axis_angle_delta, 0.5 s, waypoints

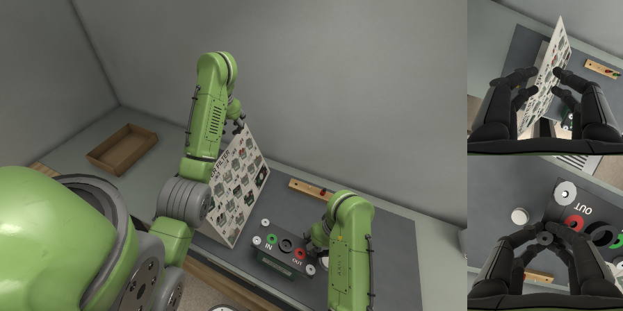R 423 -94 959, 0 0 -100, -37 93 0, 1, tips 19 -9 146, 18 8 147, -18 8 146, -18 -5 146. L 586 303 1182, 33 6 -94, 34 -94 6, 22, tips 19 19 147, 18 -19 146, -18 -19 147, -18 19 146. Base. Camera 105 38 1642, 60 31 -74, 46 -89 0

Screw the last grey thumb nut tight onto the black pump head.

right position: -0.1 -0.2 0.1; rotation: 0.00 0.00 -1.00 63.0; gripper: 0.0; thumb: 0.0 0.2 -0.1; index: 0.0 -0.4 -0.2; middle: 0.0 -0.2 0.0; ring: 0.0 0.1 -0.1
left position: -0.1 -0.1 0.1; gripper: 2.2; thumb: 0.0 0.0 0.0; index: 0.0 0.0 0.0; middle: 0.0 -0.1 0.0; ring: 0.0 0.0 0.0
base: 0.0 0.0 0.0
